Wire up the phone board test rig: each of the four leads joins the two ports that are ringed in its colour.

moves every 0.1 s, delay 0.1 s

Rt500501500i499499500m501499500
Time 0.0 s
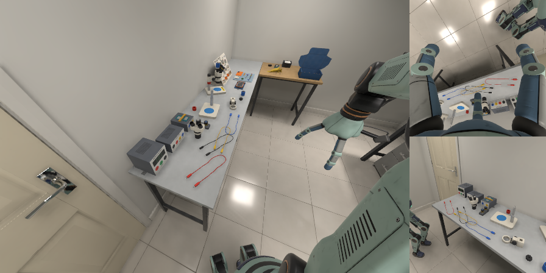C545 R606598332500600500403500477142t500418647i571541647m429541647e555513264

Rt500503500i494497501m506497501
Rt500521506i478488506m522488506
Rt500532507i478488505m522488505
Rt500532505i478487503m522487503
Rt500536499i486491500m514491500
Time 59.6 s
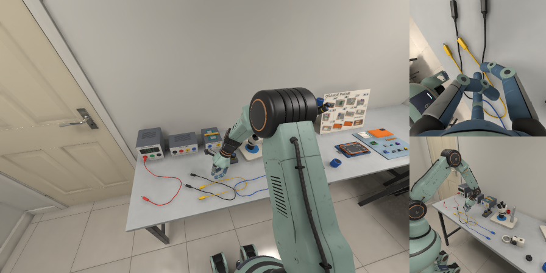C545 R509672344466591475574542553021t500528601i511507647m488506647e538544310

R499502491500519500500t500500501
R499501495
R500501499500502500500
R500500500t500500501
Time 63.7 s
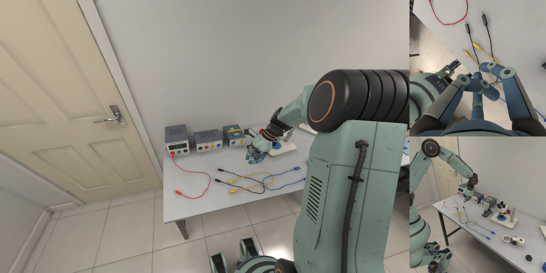C545 R553643351461591484584542535021t500528601i511507647m488506647e560531297

Rt500500501 B501536500
B501534500
B501533500
B501531500
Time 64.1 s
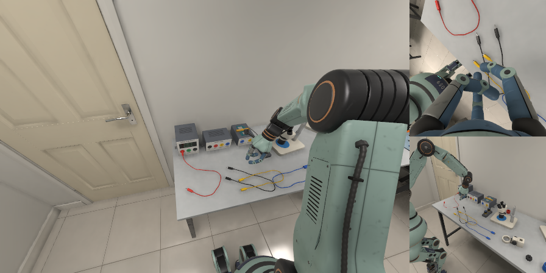C545 R553643351461591484584542535021t500529602i511507647m488506647e558531297

B501529500
Rt500500499 B500526499
Rt500500498 B500522499
Rt500500499 B501518500
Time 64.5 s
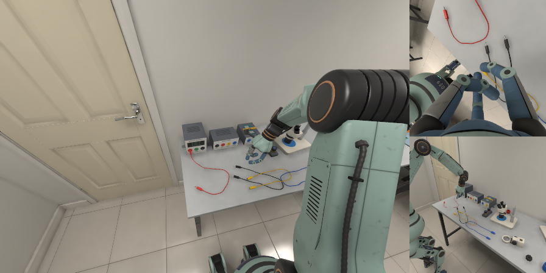C545 R553643351461591484584542535021t500528602i511507647m488506647e559531297

B501515500
Rt500500501 B500511500
Rt500500501 B500507500
Rt500500501
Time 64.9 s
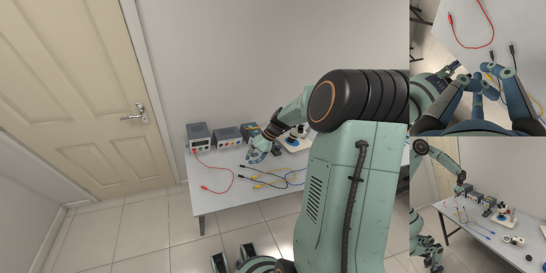C545 R553643351461591484584542535021t500529602i511507647m488506647e559531297

hold
hold
hold
Rt500500499
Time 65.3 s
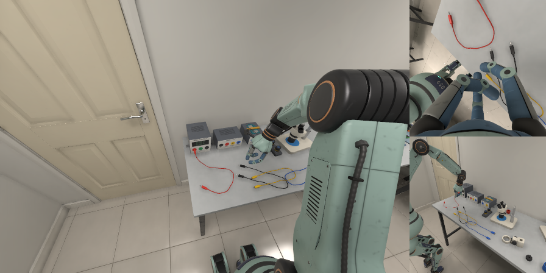C545 R553643351461591484584542535021t500528602i511507647m488506647e558531297

hold
hold
R511509501
R523520502
R533532504t500500501
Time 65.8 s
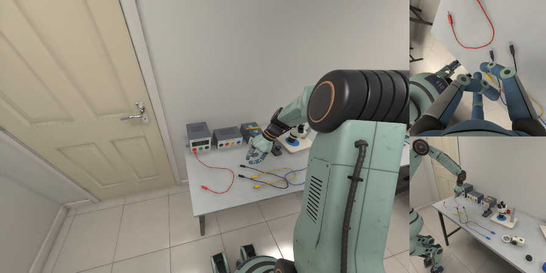C545 R553644352461591484584542535021t500529601i511507647m488506647e559531298

R540541504
R539547503
R534549502
R522543500
